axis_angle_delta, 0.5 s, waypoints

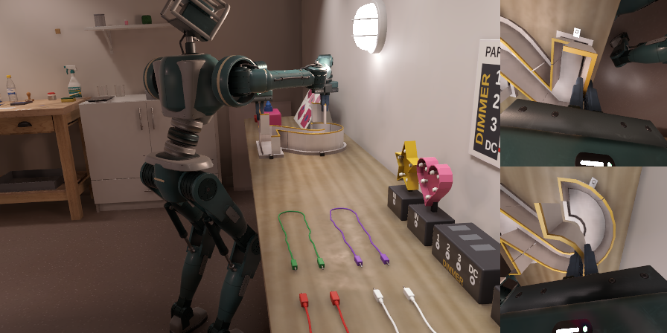R 605 -215 179, 0 0 -100, 83 -56 0, 5. L 337 -58 169, 0 1 -100, -71 71 0, 5. Base. Camera -1030 -1291 494, 69 66 -28, 68 -73 -5

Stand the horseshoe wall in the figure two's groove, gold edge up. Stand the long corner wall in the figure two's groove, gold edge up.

right position: 0.4 -0.1 -8.1; rotation: 0.83 -0.09 0.55 0.2; gripper: 0.7
left position: 0.4 0.2 -8.1; rotation: 0.75 0.62 -0.22 0.1; gripper: 0.7
base: 0.0 0.0 0.0
